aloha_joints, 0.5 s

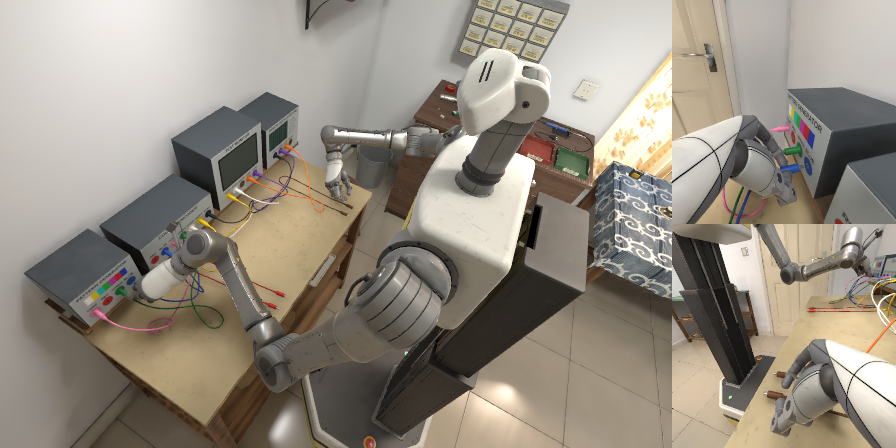R joints 23 52 -31 81 103 -102 -59, 410 -388 786, -63 -3 -78, -4 100 -1, 6, tips 17 34 122, 19 67 124, 7 47 80, -11 44 71. L joints 20 12 -21 91 -34 -92 123, 673 319 877, 60 7 -80, 3 -100 -7, 0, tips 18 -40 123, 19 -62 124, 7 -48 68, -11 -46 61. Torso joints 781. Base. Camera 97 532 1744, 22 -61 -76, -87 -48 13
[0.349, 0.213, -0.369, 1.581, -0.588, -1.608, 2.151, 0.00, 0.018, -0.040, 0.123, 0.019, -0.062, 0.124, 0.007, -0.048, 0.068, -0.011, -0.046, 0.061, 0.395, 0.900, -0.547, 1.418, 1.796, -1.787, -1.027, 0.06, 0.017, 0.034, 0.122, 0.019, 0.067, 0.124, 0.007, 0.047, 0.080, -0.011, 0.044, 0.071, 0.781, 0.000, 0.000, 0.000]

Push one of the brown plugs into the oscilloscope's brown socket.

[0.366, 0.210, -0.366, 1.554, -0.584, -1.598, 2.155, 0.00, 0.019, -0.045, 0.121, 0.019, -0.057, 0.121, 0.007, -0.048, 0.068, -0.011, -0.046, 0.061, 0.395, 0.900, -0.547, 1.418, 1.796, -1.787, -1.027, 0.06, 0.018, 0.035, 0.122, 0.019, 0.067, 0.124, 0.007, 0.047, 0.080, -0.011, 0.043, 0.071, 0.781, 0.000, 0.000, 0.000]
